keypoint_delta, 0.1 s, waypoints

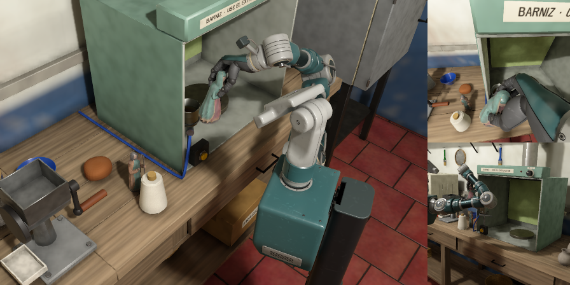R 43 785 1109, -50 83 -25, -43 1 90, 38, tips 15 17 124, 22 65 125, 4 74 126, -13 73 122, -28 67 109. Camera 1183, 3 67 74, 100 -5 0

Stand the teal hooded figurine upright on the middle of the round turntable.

R532510545487500522505500498t499543485i498478491m501481493r502489497l500500500
